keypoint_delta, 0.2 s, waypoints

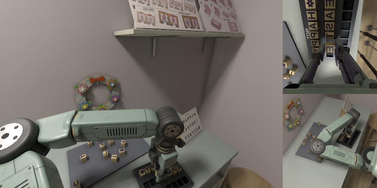R 68 455 290, -3 100 7, 41 7 -91, 23. Base. Camera 532, 0 41 91, 100 0 0

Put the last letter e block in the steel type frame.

R499511501510502479490498521 B500500500
